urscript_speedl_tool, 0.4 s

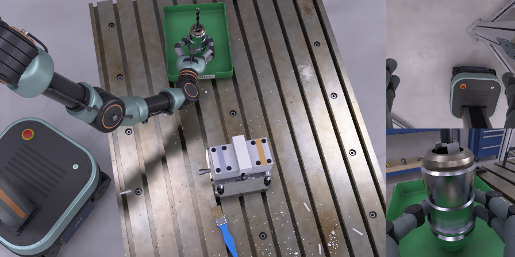R 18 1552 986, 17 23 96, 99 0 -17, 48, tips 0 -31 145, 12 31 147, -12 37 146. L -509 1488 1266, 0 100 0, 83 0 -56, 126, tips 0 75 145, 12 -74 147, -12 -74 147. Camera 1630, 0 92 40, 100 0 0

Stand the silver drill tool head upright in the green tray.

speedl(in_tool([-0.020, 0.002, 0.005, 0.00, 0.00, 0.00]), a=5) # right
rq_move(187) # right
set_thumb([0.000, 0.000, 0.000]) # right
set_index([0.000, 0.000, 0.000]) # right
set_middle([0.000, 0.000, 0.000]) # right
speedl(in_tool([0.000, 0.000, 0.000, 0.00, 0.00, 0.00]), a=5) # left
rq_move(0) # left
set_thumb([0.000, 0.000, 0.000]) # left
set_index([0.000, 0.000, 0.000]) # left
set_middle([0.000, 0.000, 0.000]) # left
